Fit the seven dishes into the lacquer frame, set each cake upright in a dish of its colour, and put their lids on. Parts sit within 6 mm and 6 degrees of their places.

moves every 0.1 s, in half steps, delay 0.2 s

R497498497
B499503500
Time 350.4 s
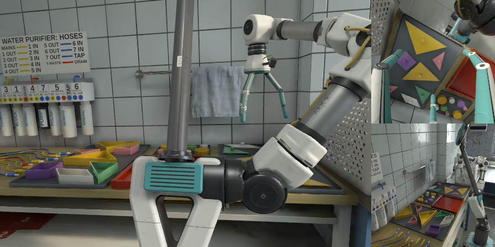C508 R559524450500600500402500520175t500404700i583548700m417548700e599481375

B498510501
B496521503
R489496500 B494532504
B492542505
B490550506
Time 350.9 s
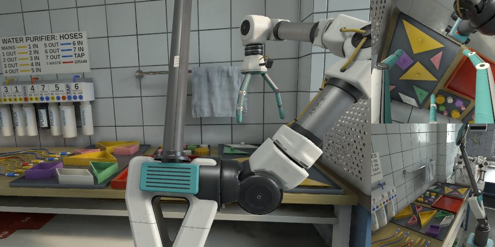C508 R551524450499600500402499519175t500404700i583548700m417548700e590480376

B489556507
B488560508
B487563508
B486565508
B486565508
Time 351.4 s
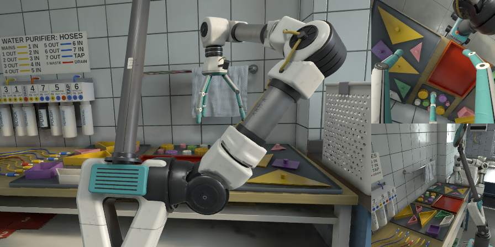C508 R516524452500600500401500517175t500404700i583548700m417548700e558480379

B487564508
B488561508
B489555507
B490549506
B492541505
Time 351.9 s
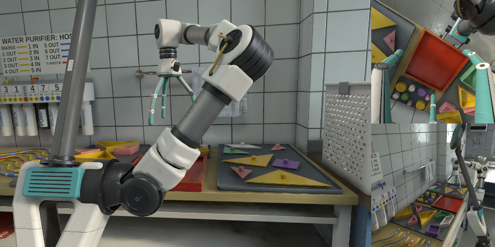C508 R478524452500600500401500514175t500404700i583548700m417548700e524481381

B494532504
B495522503
B497512502
hold
hold
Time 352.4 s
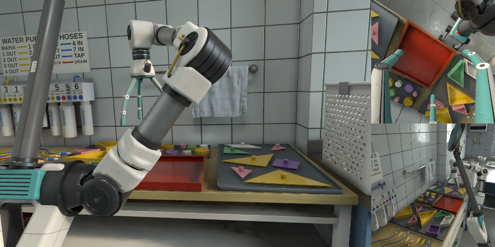C508 R461524452500600500401500512175t500404700i583548700m417548700e509482381

hold
hold
hold
hold
R493498499 B500500500
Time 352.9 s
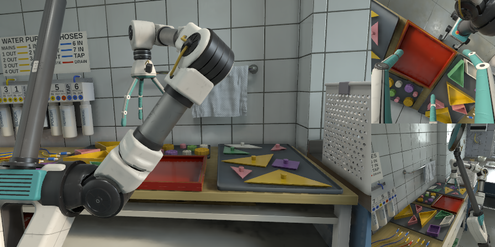C508 R463524452499600500401499512175t500404700i583548700m417548700e508481381

hold
R499500499e507496501
Re508490500
Re507484498
Re507482498
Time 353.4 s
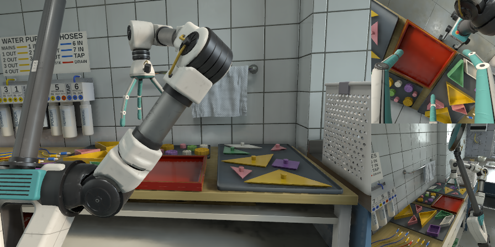C508 R462524452500600500401500512175t500404700i583548700m417548700e508480381

Re507478496
R497500500e507474496
Re508468494
Re508464494
Re508462494
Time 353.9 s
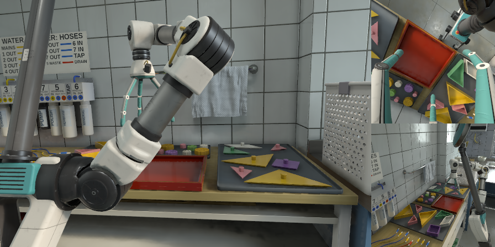C508 R462524452500600500401500512175t500404700i583548700m417548700e509475379

R499500499e507458493
R499500499e507456493
Re507454493
Re507454496
Re507454496
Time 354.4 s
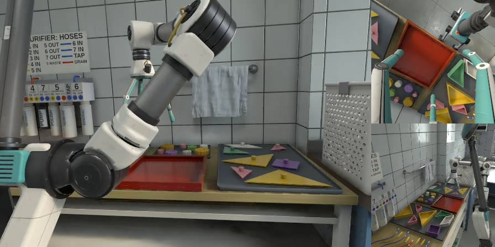C508 R462524452500600500401500512175t500404700i583548700m417548700e509465377

Re506454497
Re506454497
Re506454500
Re506454500
Re506454500
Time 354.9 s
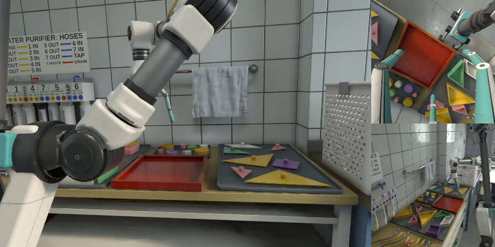C508 R462524452500600500401500512175t500404700i583548700m417548700e509454376

Re504456501
R497498497e506458503
R497496497e506458503
Re507458504
Re506458506
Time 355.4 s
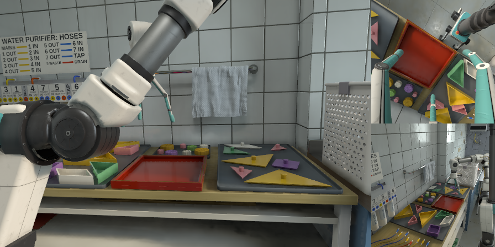C508 R462524452500600500401500512175t500404700i583548700m417548700e509444377

Re506458506
Re506464506
Re506470506
Re507478504
R499496499
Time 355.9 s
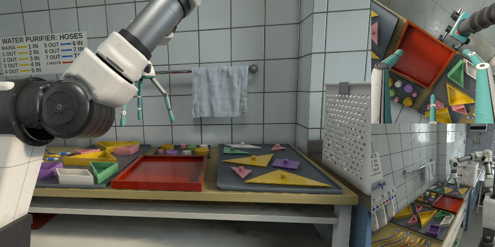C508 R462524452500600500401500512175t500404700i583548700m417548700e509435378

Re506488500
R497494497
hold
hold
hold
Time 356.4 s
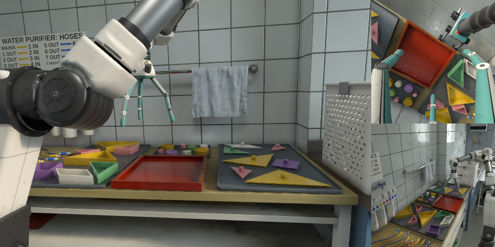C508 R462524452500600500401500512175t500404700i583548700m417548700e509431379

hold
R500496497
R504494496
R511492494501502501500
R520490494503502503500
